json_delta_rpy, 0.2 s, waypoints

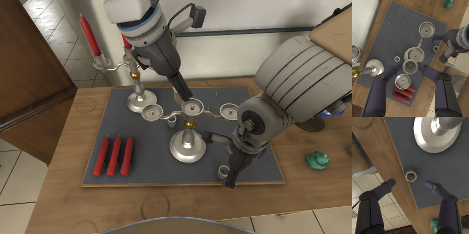R 249 -142 97, 0 0 -100, 94 -33 0, 65, tips 0 -41 146, 0 40 147. L 354 -14 278, 17 -33 -93, -89 -45 -1, 23, tips 0 20 146, 0 -20 146. Base. Head -1 54. Camera 99 -2 529, 59 -1 -81, -1 -100 0

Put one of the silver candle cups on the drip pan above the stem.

{"right": {"position": {"x": 0.1, "y": 0.0, "z": 0.2}, "rotation": {"roll": 0.4, "pitch": -0.4, "yaw": -0.6}, "grip": 0.52, "thumb": {"thumb_x": 0.0, "thumb_y": -0.8, "thumb_z": 0.0}, "index": {"index_x": 0.0, "index_y": 1.2, "index_z": 0.1}}, "left": {"position": {"x": -1.8, "y": -4.6, "z": 0.8}, "rotation": {"roll": -0.1, "pitch": 0.1, "yaw": 0.0}, "grip": 0.07, "thumb": {"thumb_x": 0.0, "thumb_y": -8.5, "thumb_z": -2.6}, "index": {"index_x": 0.0, "index_y": 11.9, "index_z": -4.2}}, "base": {"forward": 0.1, "left": 1.0, "turn_left": 0.0}, "head": {"pan": 0.6, "tilt": 0.1}}
